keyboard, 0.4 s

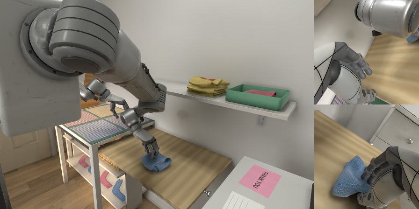R -17 528 842, 19 98 -5, 73 -17 -66, 28, tips 15 29 134, 25 74 135, 6 73 135, -11 76 131. L -211 388 1034, 12 98 13, -99 14 -10, 31, tips 15 -27 134, 25 -75 136, 7 -75 135, -12 -75 131. Base. Camera 1299, 1 29 96, 100 -2 0

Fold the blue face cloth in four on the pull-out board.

R> d14 r30 s21 i1 q8 j2 z2 index 0 -1 0 ring 0 -1 0
